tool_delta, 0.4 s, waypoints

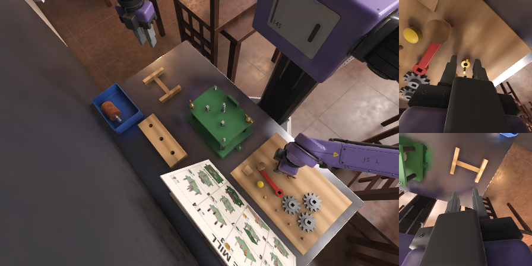R -202 474 506, 0 100 -1, -94 1 35, 28. L 248 712 135, 0 100 0, 45 0 89, 36. Base. Camera 736, -6 93 35, 100 6 0

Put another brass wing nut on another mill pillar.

R500500500 L500501500500500500464 B500500500
